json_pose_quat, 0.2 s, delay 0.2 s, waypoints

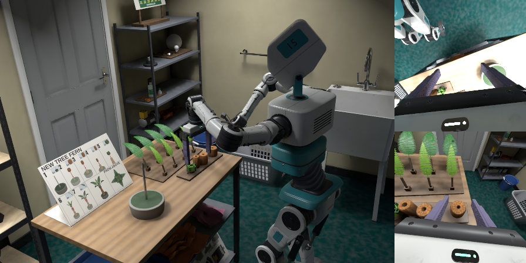R 573 37 106, 77 0 -64, 0 -100 0, 71. L 309 428 259, 0 0 -100, 0 100 0, 128. Base. Camera -768 1511 1069, 64 -65 -41, -72 -69 -4
{"right": {"position": [0.573, 0.037, 0.106], "rotation": [0.001, 0.906, 0.003, 0.422], "gripper": 0.071}, "left": {"position": [0.309, 0.428, 0.259], "rotation": [0.000, -0.001, 1.000, 0.000], "gripper": 0.128}, "base": [0.000, 0.000, 0.000]}

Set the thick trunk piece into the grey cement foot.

{"right": {"position": [0.583, 0.039, 0.053], "rotation": [0.000, 0.907, 0.002, 0.422]}, "left": {"position": [0.309, 0.429, 0.259]}}
